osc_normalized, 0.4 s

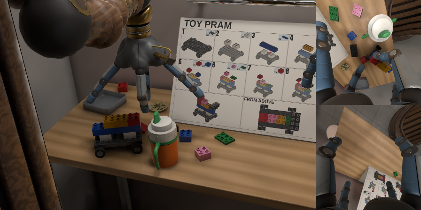R 603 -336 221, 0 0 -100, 0 100 0, 195, tips 0 -110 179, 109 0 179, 0 109 179, -109 0 179. L 486 154 131, -2 1 -100, -80 -59 1, 44, tips 0 32 179, 139 0 163, 0 -32 179, -142 0 161. Base. Camera -314 -594 716, 66 58 -48, 62 -78 -10

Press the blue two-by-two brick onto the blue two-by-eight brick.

[0.002, 0.000, -0.001, 0.000, 0.000, 0.000, -1.00, 0.000, 0.000, 0.000, 0.000, 0.000, 0.000, 0.000, 0.000, 0.000, 0.000, 0.000, 0.000, 0.315, -0.478, -0.008, -0.107, -0.036, -0.256, 0.54, 0.000, 0.000, 0.000, 0.022, 0.000, -0.024, 0.000, 0.000, 0.000, -0.011, 0.000, -0.007, 0.000, 0.000, 0.000]
